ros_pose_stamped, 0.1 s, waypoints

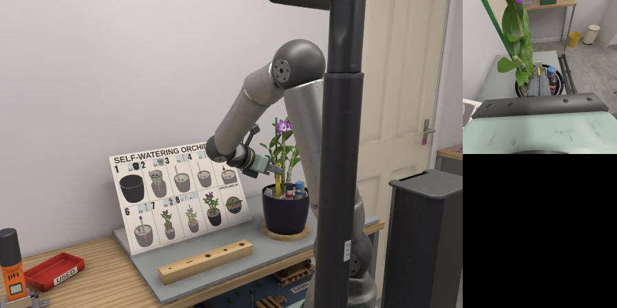R 414 -133 229, 0 -90 -44, -100 -1 1, 1. Base. Camera -414 547 562, 82 -51 -25, -53 -85 -2
pose: {position: {x: 0.4141, y: -0.1333, z: 0.2287}, orientation: {x: 0.605, y: -0.596, z: 0.372, w: 0.374}}
gripper: {position: 0.0006}
base: {forward: 0.0000, left: 0.0000, turn_left: 0.000}

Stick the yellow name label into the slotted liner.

pose: {position: {x: 0.4141, y: -0.1332, z: 0.2278}, orientation: {x: 0.602, y: -0.601, z: 0.371, w: 0.373}}
gripper: {position: 0.0020}
base: {forward: 0.0000, left: 0.0001, turn_left: 0.000}
